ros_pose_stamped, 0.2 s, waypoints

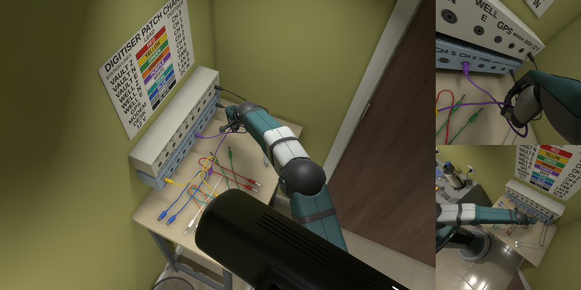R 574 528 1028, -1 2 -100, 73 68 0, 0, tips 18 40 106, 19 50 107, 6 45 63. Base. Camera -107 192 2004, 49 29 -82, 46 -89 -4
pose: {position: {x: 0.5744, y: 0.5278, z: 1.0283}, orientation: {x: -0.399, y: -0.917, z: -0.005, w: 0.009}}
gripper: {position: 0.0000}
thumb: {thumb_x: 0.0175, thumb_y: 0.0399, thumb_z: 0.1060}
index: {index_x: 0.0195, index_y: 0.0499, index_z: 0.1071}
middle: {middle_x: 0.0064, middle_y: 0.0450, middle_z: 0.0627}
base: {forward: 0.0000, left: 0.0000, turn_left: 0.000}

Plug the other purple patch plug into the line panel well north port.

pose: {position: {x: 0.5782, y: 0.5220, z: 1.0453}, orientation: {x: -0.400, y: -0.917, z: -0.004, w: 0.007}}
thumb: {thumb_x: 0.0185, thumb_y: 0.0482, thumb_z: 0.1013}
index: {index_x: 0.0211, index_y: 0.0424, index_z: 0.1022}
